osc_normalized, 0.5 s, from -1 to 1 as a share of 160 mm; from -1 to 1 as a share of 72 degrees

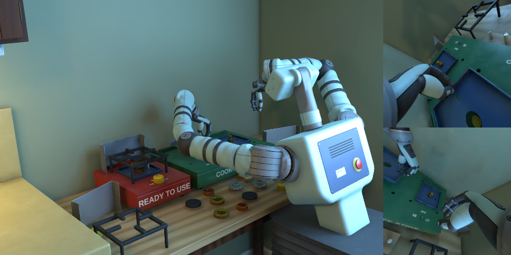R 471 -102 271, 0 0 -100, 94 -34 0, 16, tips 12 25 104, 20 54 105, 5 53 105. L 646 47 139, 1 4 -100, 6 100 4, 0, tips 13 -35 103, 19 -44 104, 6 -44 105. Base. Camera -732 1233 724, 74 -61 -28, -64 -77 -4

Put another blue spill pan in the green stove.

[0.000, 0.000, 0.000, 0.000, 0.000, 0.000, 0.60, 0.000, 0.000, 0.000, 0.000, 0.000, 0.000, 0.000, 0.000, 0.000, 0.004, 0.010, -0.097, -0.004, 0.001, 0.002, 1.00, 0.000, 0.000, 0.000, 0.000, 0.000, 0.000, 0.000, 0.000, 0.000, 0.000, 0.000, 0.000]
